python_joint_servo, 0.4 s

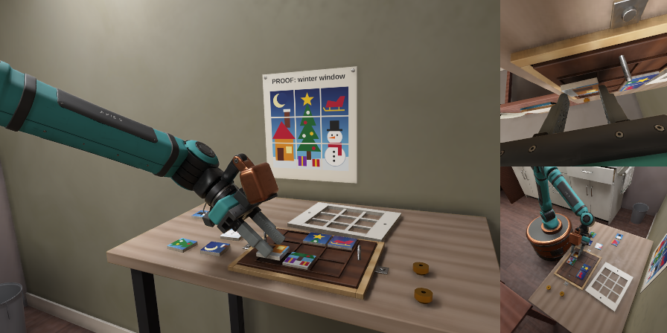R joints 25 15 102 -57 59 100, 689 -474 44, -8 -76 -65, 100 -10 0, 47. Camera 93 -699 326, 90 39 -20, 39 -92 -6
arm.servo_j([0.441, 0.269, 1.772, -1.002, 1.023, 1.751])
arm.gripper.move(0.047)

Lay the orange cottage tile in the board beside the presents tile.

arm.servo_j([0.442, 0.275, 1.783, -1.011, 1.013, 1.767])
arm.gripper.move(0.041)
